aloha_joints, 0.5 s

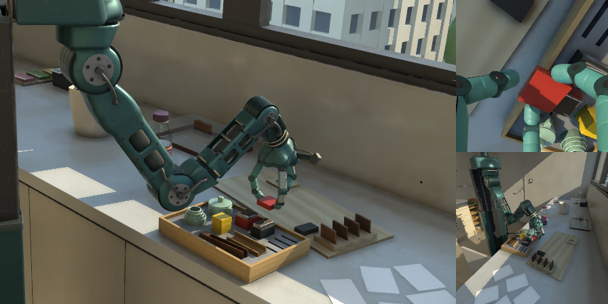R joints -7 27 107 10 -94 169, 543 75 965, 1 0 -100, -92 -38 -1, 42, tips 0 -24 149, 28 16 152, -28 16 152. Torso joints 695. Base. Camera -145 -1353 1663, 34 87 -35, 94 -34 7
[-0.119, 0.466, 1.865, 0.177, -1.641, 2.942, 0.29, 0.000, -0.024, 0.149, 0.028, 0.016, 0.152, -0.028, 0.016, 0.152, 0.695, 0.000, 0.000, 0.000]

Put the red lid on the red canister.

[-0.137, 0.366, 2.089, 0.195, -1.778, 2.947, 0.22, 0.000, -0.030, 0.153, 0.024, 0.014, 0.152, -0.025, 0.014, 0.152, 0.695, 0.000, 0.000, 0.000]
